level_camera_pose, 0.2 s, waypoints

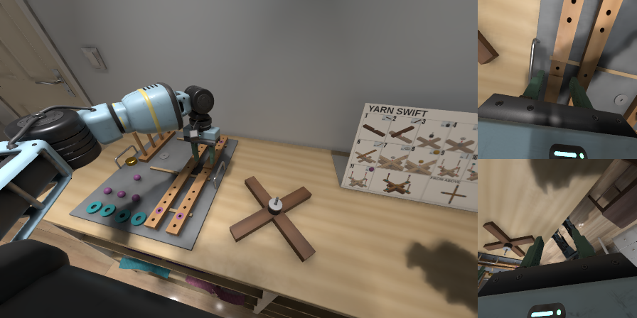R 447 259 88, -29 94 -16, 50 1 -86, 56. L -126 396 428, -4 99 -16, -97 0 25, 50. Base. Head 14 43. Camera 488, 0 68 73, 100 0 0
R612565272471594484550501414056 L469599357496599484403500525050 B500500500 E500500

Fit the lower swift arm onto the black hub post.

R612565272471594484551501414056 L468603356496599484403500525050 E499499
